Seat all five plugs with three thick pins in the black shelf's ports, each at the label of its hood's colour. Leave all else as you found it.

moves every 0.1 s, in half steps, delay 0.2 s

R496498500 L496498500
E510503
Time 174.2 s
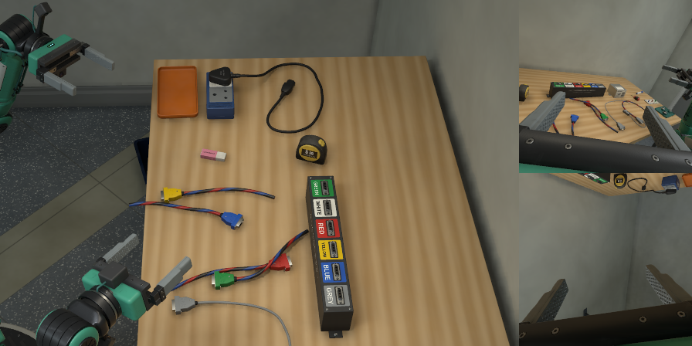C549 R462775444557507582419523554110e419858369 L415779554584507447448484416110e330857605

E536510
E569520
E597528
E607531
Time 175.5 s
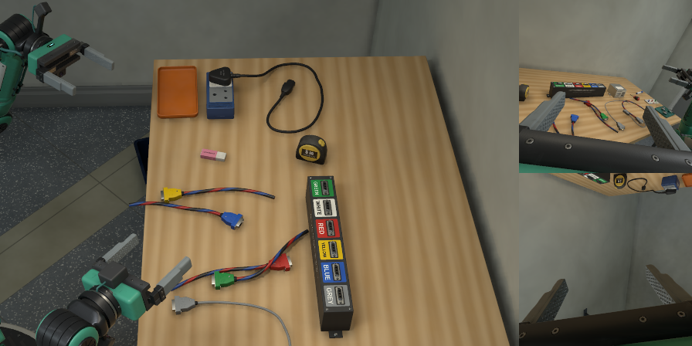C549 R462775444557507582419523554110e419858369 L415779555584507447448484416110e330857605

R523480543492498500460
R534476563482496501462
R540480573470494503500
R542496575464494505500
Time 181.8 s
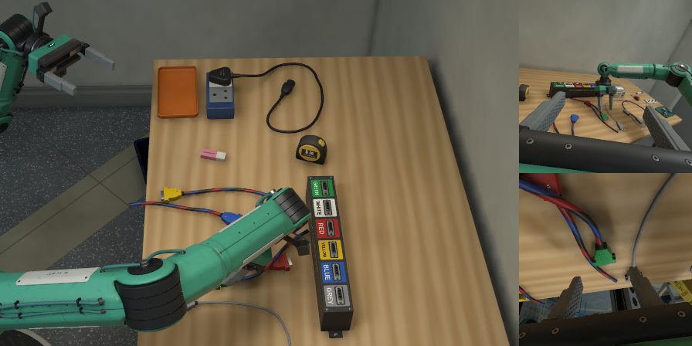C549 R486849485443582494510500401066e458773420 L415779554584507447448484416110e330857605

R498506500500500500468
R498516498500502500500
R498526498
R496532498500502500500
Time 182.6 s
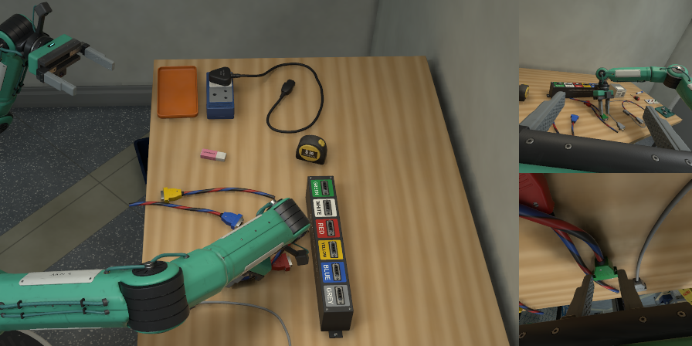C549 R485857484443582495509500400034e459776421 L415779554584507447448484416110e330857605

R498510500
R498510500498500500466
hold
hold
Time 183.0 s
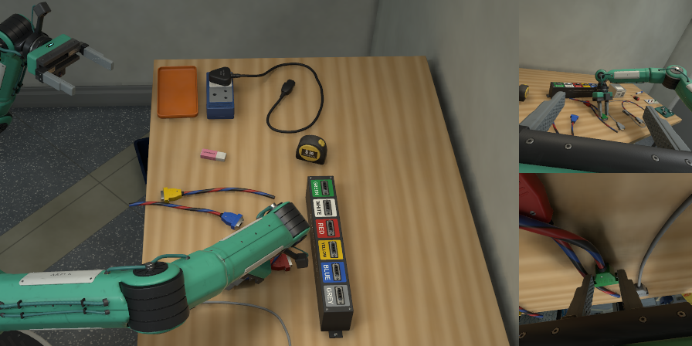C549 R485858484443582496509501400034e460778422 L415779554584507446448484416110e330857605

hold
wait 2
R498482498
R496454498
R496414500502502498500
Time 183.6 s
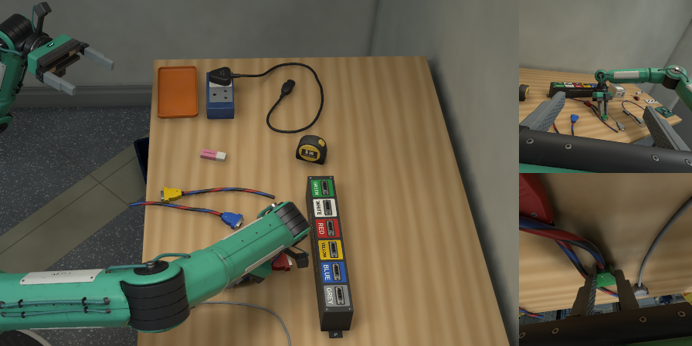C549 R485859484442582495509500400027e460778422 L415779555584507447448484416110e330857605

R494390500504502496500
R494384500508504492500
R494394500512506488500
R498422498521508483500
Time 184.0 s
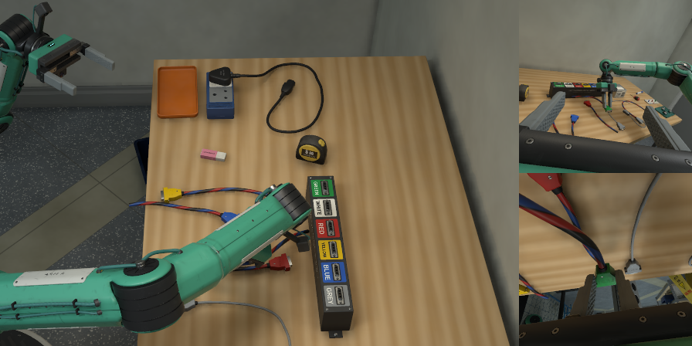C549 R485841484445583497508502400027e457771418 L415779554584507446448484416110e330857605

R498450498527510479500
R498474498529514477500
R498486500529514475500
R498492500529512475500
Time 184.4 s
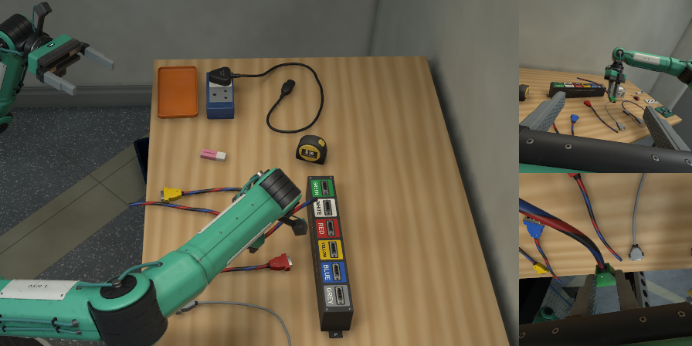C549 R485827484456589514502517401027e452765406 L415779554584507446448484416110e330857605

R498494500529512475500
R498498500529514477500
R498500500529512477500
R500500500531512475500
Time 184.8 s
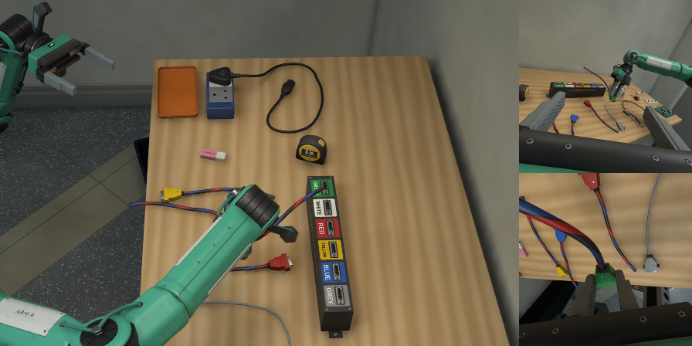C549 R485826484475590536498537407027e446769390 L415779554584507446448484416110e330857605

R500498498529512475500
R500498498529512475500
R500500500529512475500
R500500498529514475500
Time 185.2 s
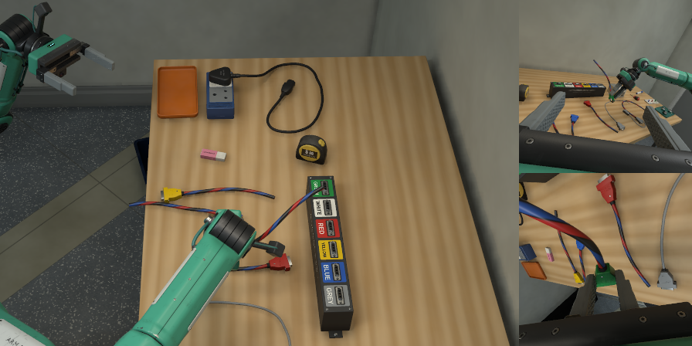C549 R486826484495583556498556417027e441778375 L415779554584507446448484416110e330857605

R500500498529512477500
R502498498529512475500
R502500498529512475500
R502500498529512475500
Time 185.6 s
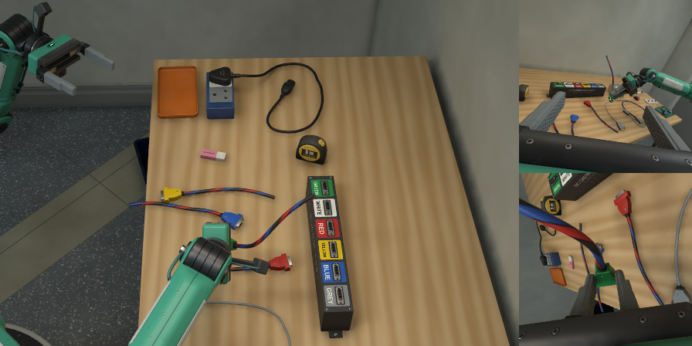C549 R487827484514569571502572430027e435792364 L415779554584507446448484416110e330857605

R502500500529512475500
R504498500529512475500
R506496500529512475500e473542479
R508496498529512475500
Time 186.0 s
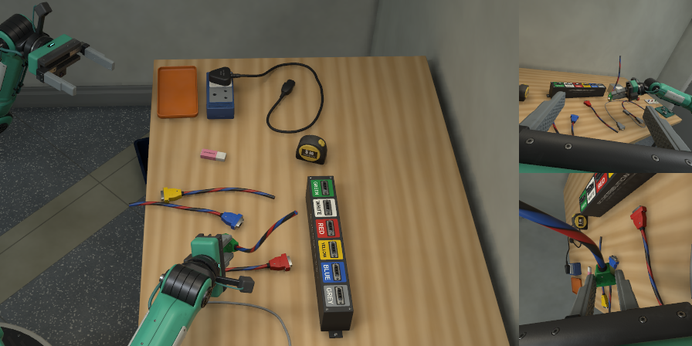C549 R488827484533548581511583446027e428808357 L415779554584507446448484416110e330857605

R508496500527510477500
R508494502523508479500
R510492504519506481500
R514492506517506483500
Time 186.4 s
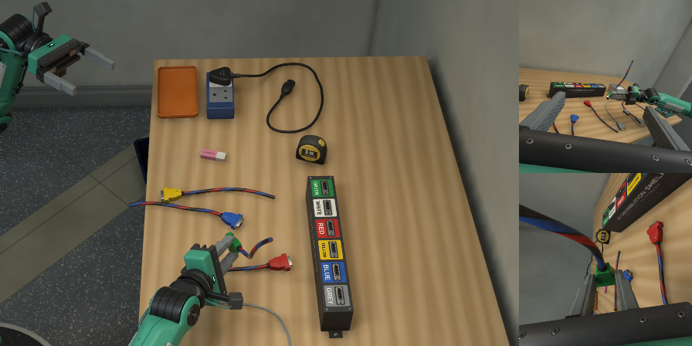C549 R490827483546525585523590462027e423817354 L415779554584507447448484416110e330857605

R522488513515504484500
R527486521506502486500
R531484527500500490500
R529484527494500494500
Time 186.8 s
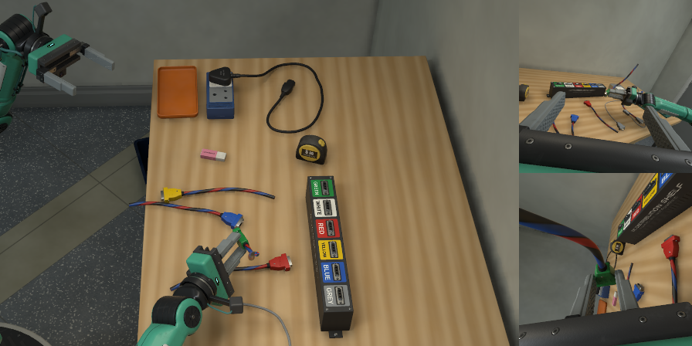C549 R494825486551510586532590471027e423825355 L415779554584507447448484416110e330857605

R523484523490500498500
R519486521488500500500e531474523
R519488521488500502500e529492527
R521488529482500501500e535520541
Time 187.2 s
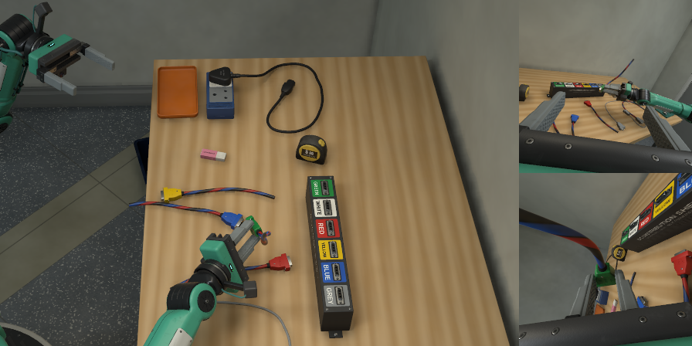C549 R501823492551512585535587467027e431821361 L415779555584507447448484416110e330857605

R527484537474502503500e546542564
R526484547468502503500e553550580
R524482549466504501500
R522482549464508501500
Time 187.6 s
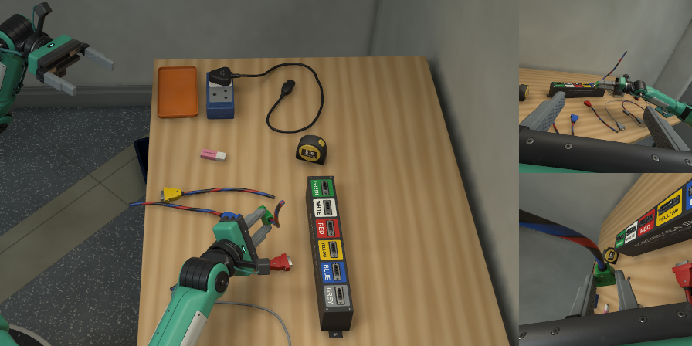C549 R507821498551526582533582454027e438824369 L415779554584507447448484416110e330857605

R520484547464512499500
R518486547464514497500
R516488547462514495500
R515488545464516493500
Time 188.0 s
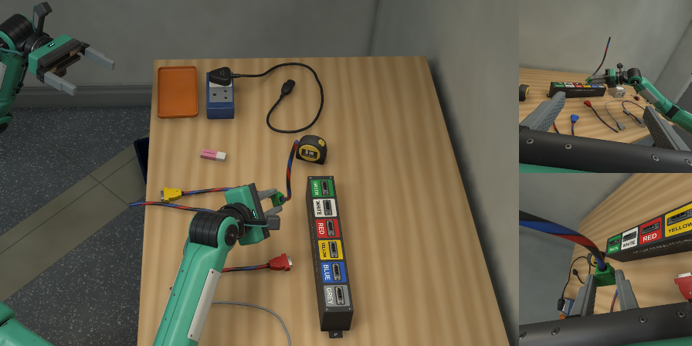C549 R512818509555546570530567432027e450830388 L415779555584507447448484416110e330857605

R515490543464516491500
R517492543466518489500
R517494543466518489500
R519500543466518489500
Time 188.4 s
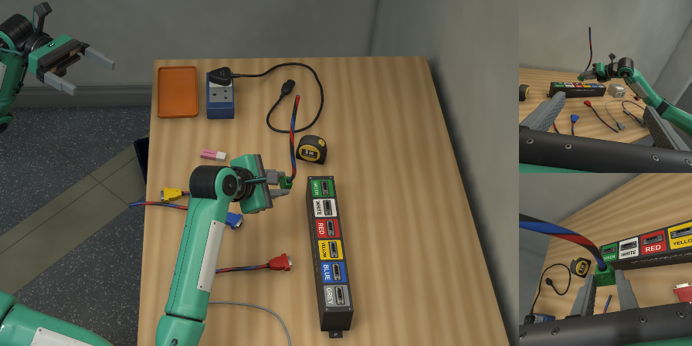C549 R516817518564559549525545414027e458828409 L415779555584507447448484416110e330857605

R523502543466518487500
R533510541468518485500
R541518541469518483500
R553532538472516485500e502464568
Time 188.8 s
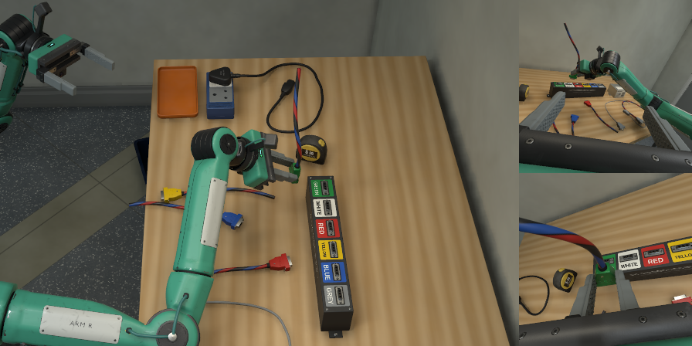C549 R521817527574562525515521403027e462822429 L415779555584507447448484416110e330857605

R561544532478512487500e502452554
R559544518488508492500e501458534
R546538510496502496500e501472524
R528524501500500498500e500488508
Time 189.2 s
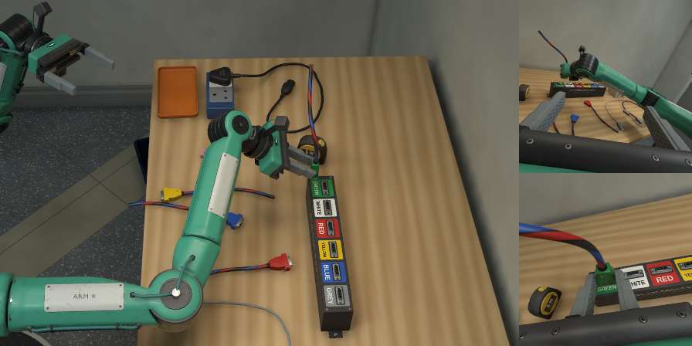C549 R533825535582558505506501400027e463815443 L415779555584507447448484416110e330857605

R510510498e500498506
hold
hold
hold
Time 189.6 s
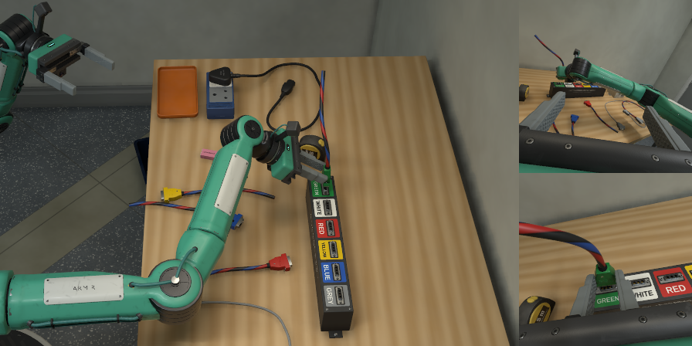C549 R538829535582557504505500400027e463811445 L415779555584507447448484416110e330857605

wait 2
R500500502
R502504504
R504508506498498500500
R502510506498498502500
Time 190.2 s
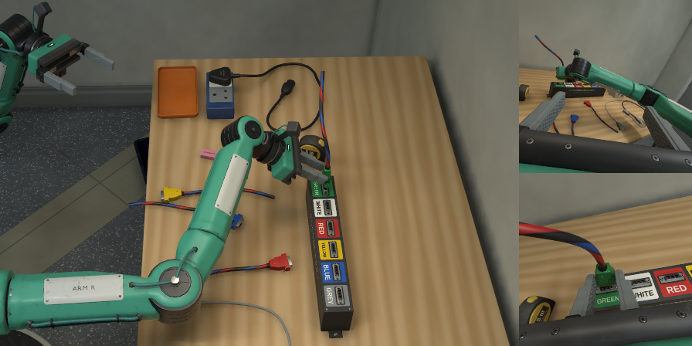C549 R539830536582557504505500400027e463811446 L415779555584507447448484416110e330857605

R500510504
R498508500
hold
hold
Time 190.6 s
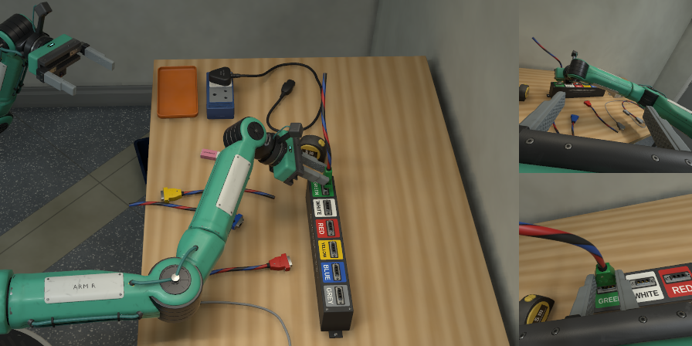C549 R539833537582558504506499400027e463812447 L415779555584507447448484416110e330857605

R498496500
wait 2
R498496500500500498500
R496498500502498496500
R496502500
R498508498
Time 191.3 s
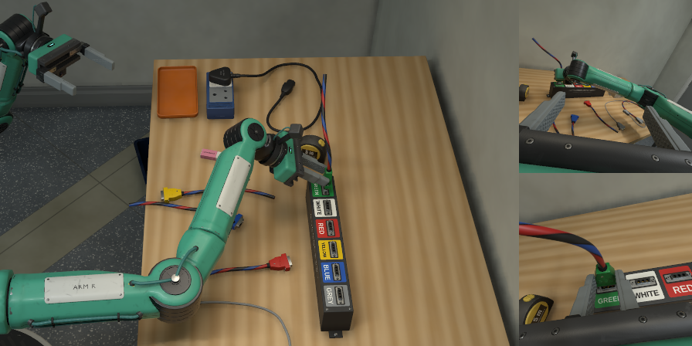C549 R540833537582557504506499400027e463812447 L415779555584507447448484416110e330857605

R498508500
R498508500
R496508500
R496514500
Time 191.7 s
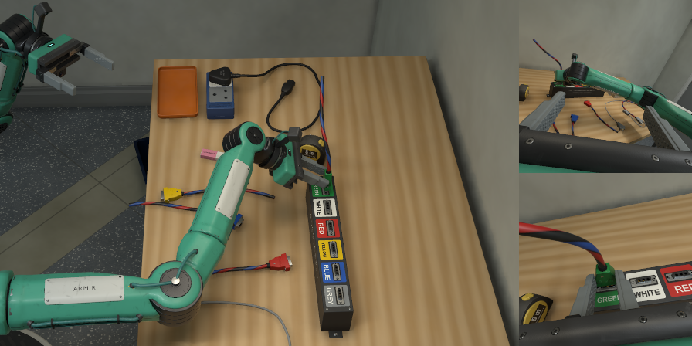C549 R540835537583556506507500400027e463813446 L415779555584507447448484416110e330857605

R498518500
R498522500
R498528500
R498532500
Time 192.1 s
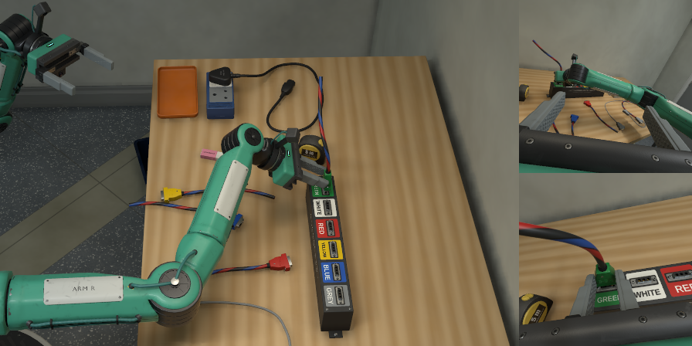C549 R539835537584554506507500400027e463813446 L415779554584507447448484416110e330857605

R500536500
R502540500
R502502500500500500500
R504500500
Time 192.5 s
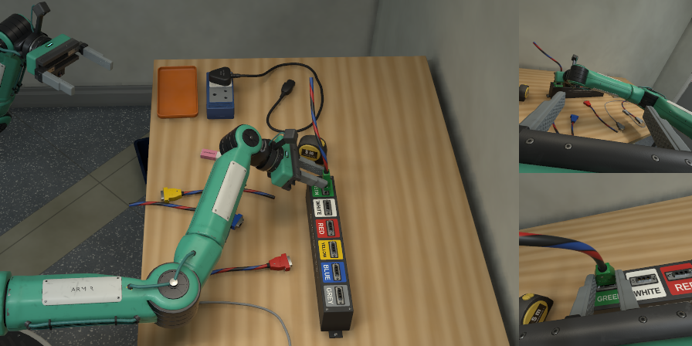C549 R539835537585553506507500400027e463814446 L414779554584507446448484416110e330857605

hold
hold
hold
hold
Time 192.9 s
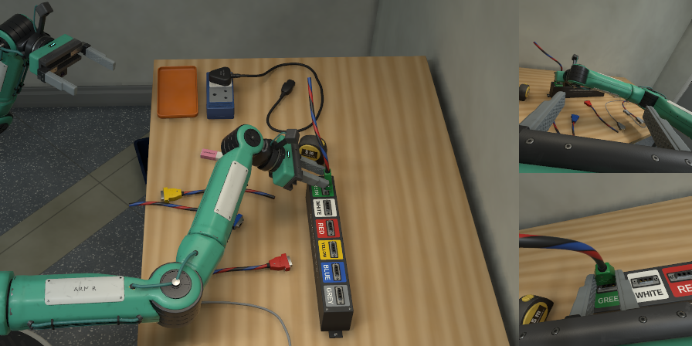C549 R540835537585553506507500400027e463814446 L416780555584507447448484416110e330857605

hold
hold
hold
R498492498
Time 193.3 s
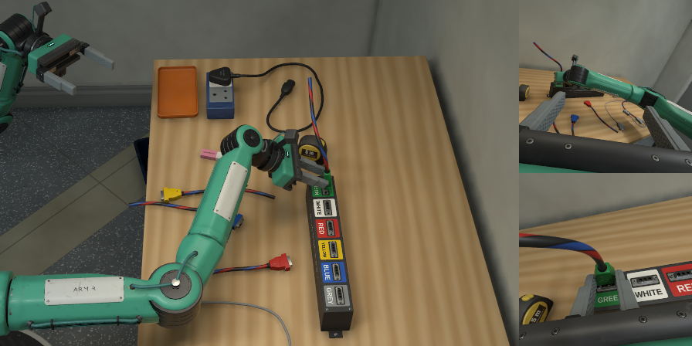C549 R539835537585553506507500400027e463814445 L415779555584507447448484416110e330857605

R498486498500500502500
R498484500500500504500
R496490500500502506500
R498494498498502506500
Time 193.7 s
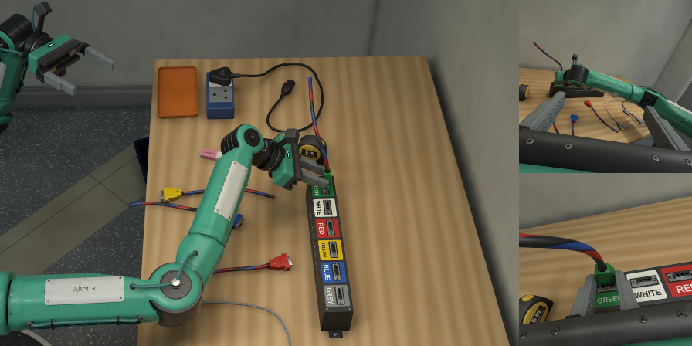C549 R540834537584554506507500400027e463813445 L415779555584507447448484416110e330857605

hold
R498498498500500502500
hold
hold
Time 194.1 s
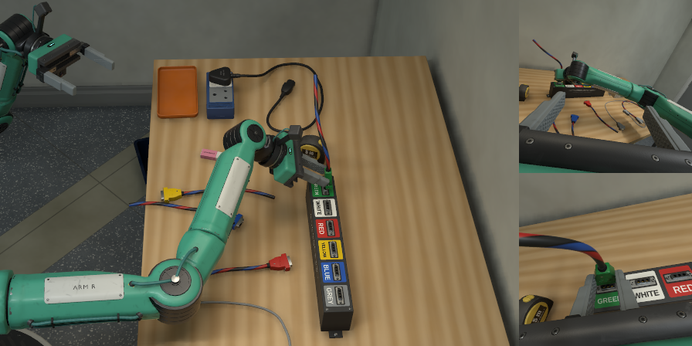C549 R540833537582557505506499400027e463812446 L415779555584507447448484416110e330857605

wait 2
R496498500
R496502502500500498500
R496506502
R496508500
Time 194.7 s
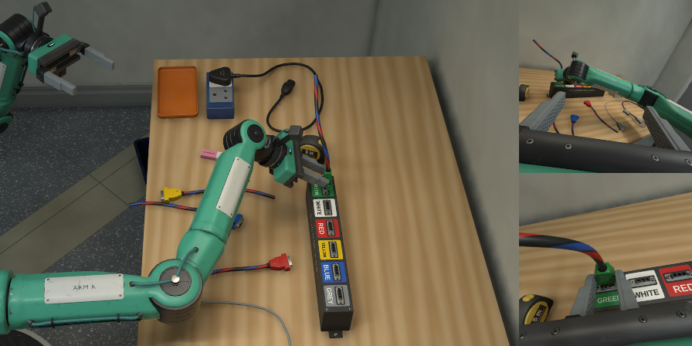C549 R539834537582557505506500400027e463812446 L415779555584507447448484416110e330857605

R498508498
R498508498
R498512500
R498518500
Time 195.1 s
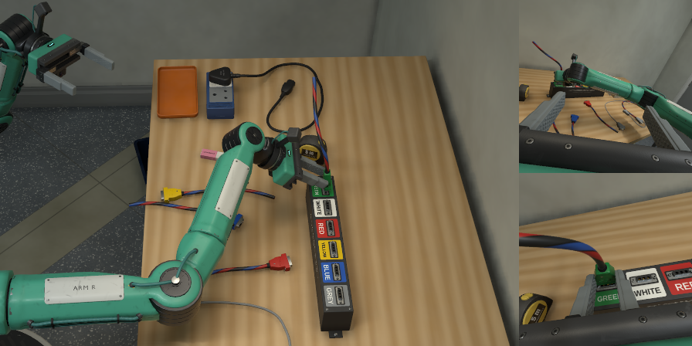C549 R539835537583556505506500400027e463813446 L415779555584507447448484416110e330857605

R498522500
R500526500
R500532498
R500536498
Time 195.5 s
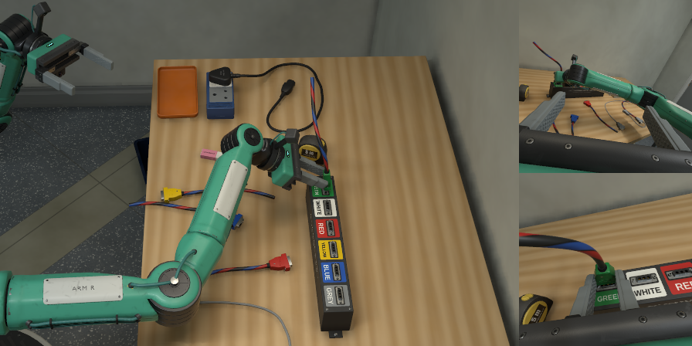C549 R539835537584554505506500400027e463813446 L415779554584507446448484416110e330857605

R500540498
R504502500500500500500
hold
hold
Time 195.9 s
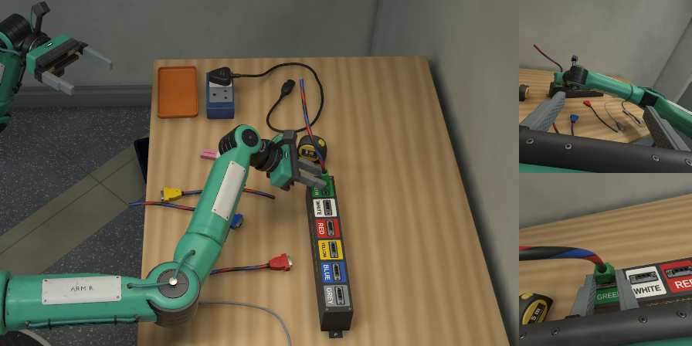C549 R538836537584553505506500400027e463814446 L414779555584507447448484416110e330857605

R496496498
hold
hold
hold
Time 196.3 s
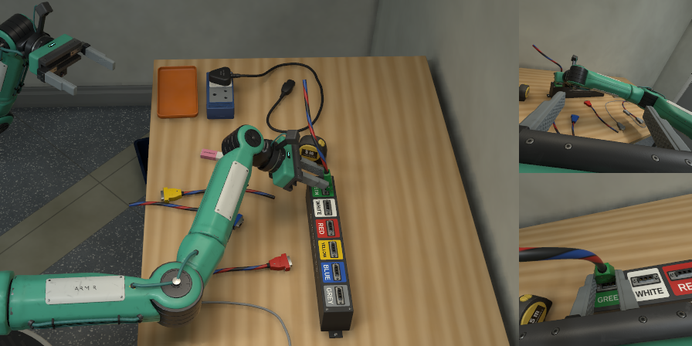C549 R539836537584554505506500400027e463814446 L415779555584507447448484416110e330857605

hold
hold
hold
hold
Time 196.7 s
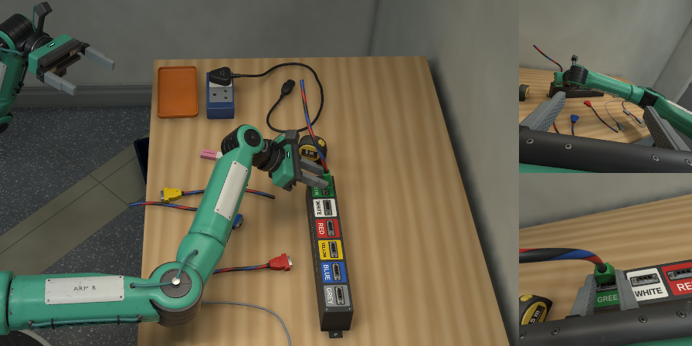C549 R539836537584554505506500400027e463814446 L415779555584507447448484416110e330857605

R496490498500500504500
R496484498500500510500
R496484500499500516500
R496490500499500520500
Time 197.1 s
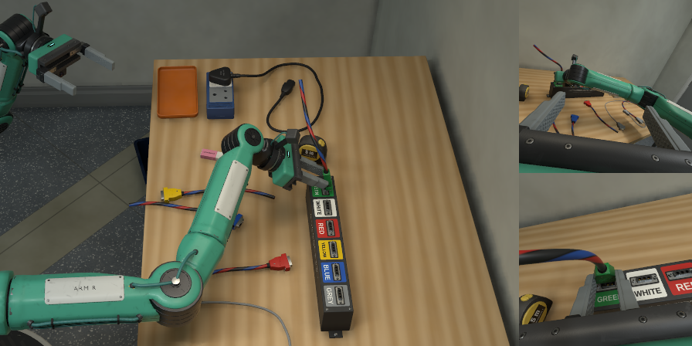C549 R539835537583555505506500400027e463813446 L415779555584507447448484416110e330857605

R496496500497500520500
R498498498497500516500
hold
hold
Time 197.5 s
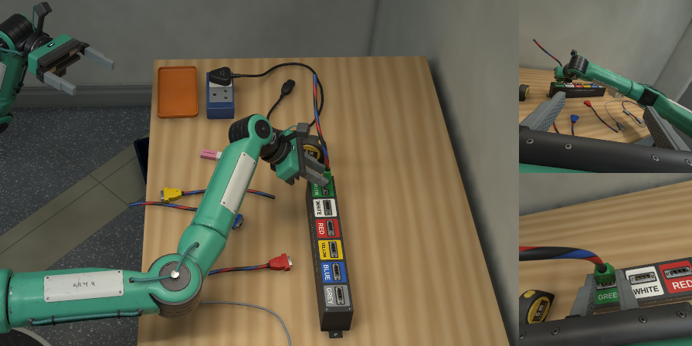C549 R539834537575566504506500400027e463810448 L415779555584507447448484416110e330857605

hold
hold
hold
hold
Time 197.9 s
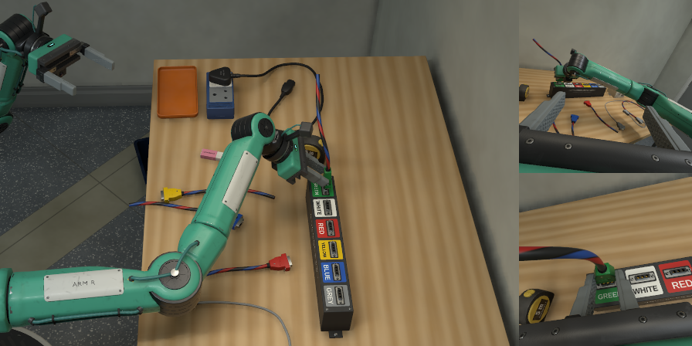C549 R539834537573568504506500400027e463810449 L415779555584507447448484416110e330857605

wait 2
R496498498
R496500498
R496504498
R498508500
R498510500
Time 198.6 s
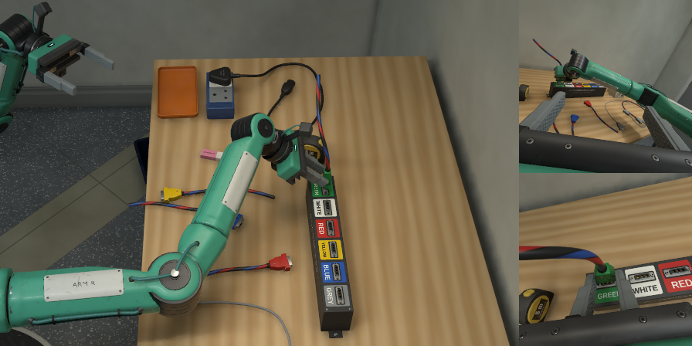C549 R539834537574568504506500400027e463810449 L415779555584507447448484416110e330857605

R498508500
R498510500
R498514500
R498520500
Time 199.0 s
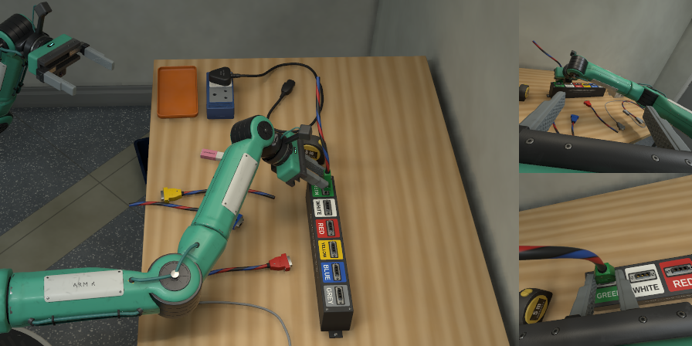C549 R539835537574567504506500400027e463811449 L415779555584507447448484416110e330857605

R498524500
R498528500
R498532500
R498538500
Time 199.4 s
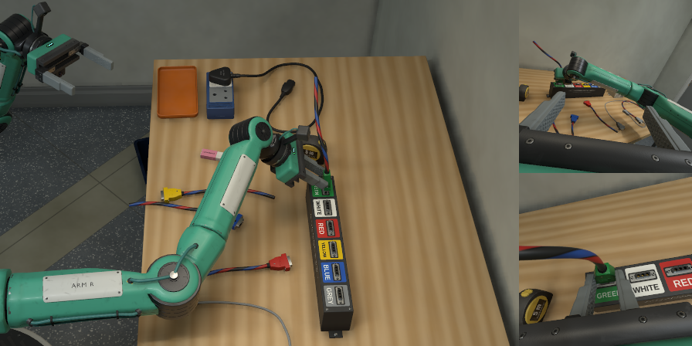C549 R539835537575566505506501400027e463811448 L415779554584507446448484416110e330857605

R502502500500500500500
hold
hold
hold
